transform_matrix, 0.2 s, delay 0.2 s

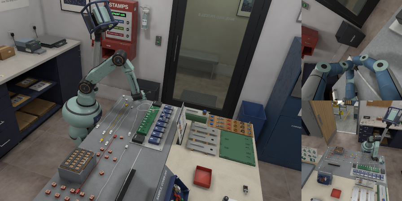R 354 300 941, -10 86 -50, 5 -50 -86, 5, tips 0 -5 141, 13 3 145, -12 2 145. Base. Camera 885 -1425 2023, -21 82 -53, 95 30 8
matrix: 0.994 0.052 -0.097 0.354 0.110 -0.502 0.858 0.300 -0.004 -0.863 -0.505 0.941; gripper: 0.005; thumb: 0.000 -0.005 0.141; index: 0.013 0.003 0.145; middle: -0.012 0.002 0.145
base: 0.000 0.000 0.000

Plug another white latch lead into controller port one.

matrix: 0.995 0.055 -0.085 0.287 0.101 -0.562 0.821 0.355 -0.003 -0.825 -0.564 0.942; gripper: 0.013; thumb: 0.000 0.005 0.135; index: -0.017 -0.007 0.124; middle: 0.018 -0.008 0.123
